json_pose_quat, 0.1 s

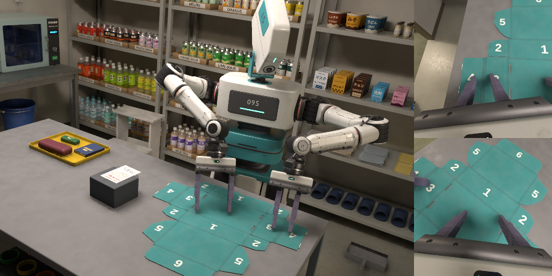R 574 2 19, 41 17 -90, 39 -92 0, 95. L 573 232 19, 44 3 -90, 6 -100 0, 40. Base. Camera 1672 304 718, -89 -28 -37, -34 94 9
{"right": {"position": [0.574, 0.002, 0.019], "rotation": [0.045, -0.955, -0.193, -0.222], "gripper": 0.095}, "left": {"position": [0.573, 0.232, 0.019], "rotation": [0.007, -0.973, -0.032, -0.227], "gripper": 0.040}, "base": [0.000, 0.000, 0.000]}

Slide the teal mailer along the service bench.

{"right": {"position": [0.596, 0.000, 0.008]}, "left": {"position": [0.585, 0.233, 0.009], "rotation": [0.007, -0.974, -0.033, -0.224]}}
